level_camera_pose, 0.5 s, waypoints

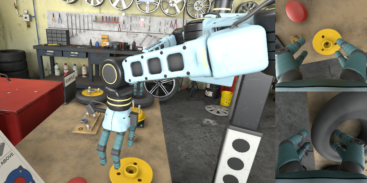R 25 381 1071, 0 100 0, -5 0 -100, 64, tips 19 -40 131, 19 40 131, -19 40 131, -19 -40 131. L -37 315 397, -1 100 0, 31 0 95, 73, tips 19 44 130, 19 -45 130, -19 -45 130, -19 46 130. Base. Camera 426, 2 34 94, 100 -5 0
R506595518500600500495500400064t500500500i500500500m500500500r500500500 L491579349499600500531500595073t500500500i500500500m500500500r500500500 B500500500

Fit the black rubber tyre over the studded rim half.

R506597518500600500495500400064 L491579349499600500531500595036t500483481i500519480m500519480r500480480
